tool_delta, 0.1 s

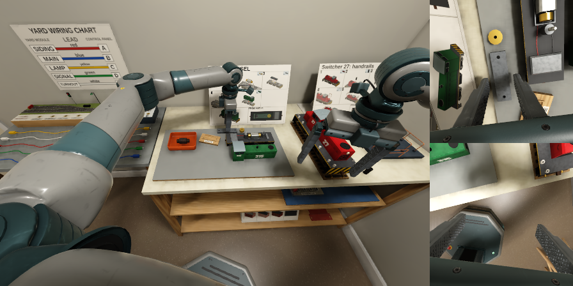R 324 371 261, 0 100 0, 94 0 -33, 128. L 63 511 602, 0 100 0, 5 0 -100, 44. Camera 564, 0 73 68, 100 0 0

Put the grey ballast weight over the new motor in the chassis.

R500500500500500500500 L501500512500500500500
